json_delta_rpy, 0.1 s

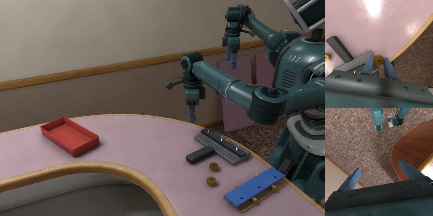R 304 -178 177, 0 0 -100, 0 100 0, 110. L 496 160 84, 0 -1 -100, -5 -100 1, 28. Base. Camera 541 1084 590, 6 -89 -45, -100 -5 -5

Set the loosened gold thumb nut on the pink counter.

{"left": {"position": {"x": 6.7, "y": -2.8, "z": -0.2}, "rotation": {"roll": 0.1, "pitch": -0.1, "yaw": -11.4}, "grip": 0.22}}
